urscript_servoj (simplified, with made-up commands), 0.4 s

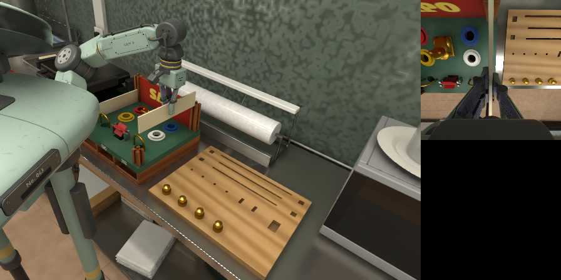R joints -20 118 56 102 -128 -112 -71, 502 -249 237, 0 0 -100, -47 -88 0, 5. Torso joints 616. Base. Camera -261 -468 704, 80 7 -59, 17 -98 11
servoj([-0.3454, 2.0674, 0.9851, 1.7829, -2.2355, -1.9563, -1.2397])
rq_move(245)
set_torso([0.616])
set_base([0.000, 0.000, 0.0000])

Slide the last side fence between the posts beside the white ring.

servoj([-0.3500, 2.0529, 0.9930, 1.8070, -2.2259, -1.9418, -1.2468])
rq_move(255)
